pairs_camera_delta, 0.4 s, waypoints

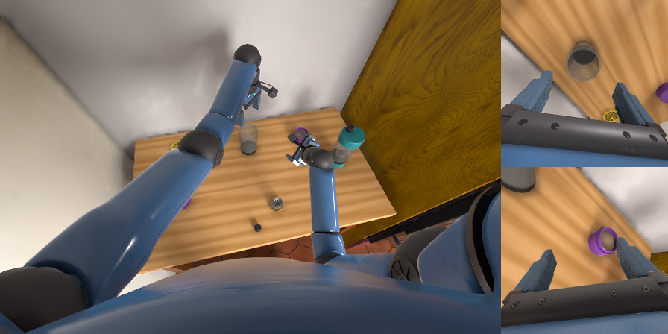R 190 -88 879, -13 -30 94, 50 -84 -20, 94. L -8 -200 807, 0 50 87, -56 72 -41, 94. Base. Camera 834, 0 -50 -87

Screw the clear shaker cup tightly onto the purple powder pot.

R: position x=+0 y=+11 z=+19 | L: position x=+0 y=+11 z=+19 | base forward=+0 left=+0 turn_left=+0.0
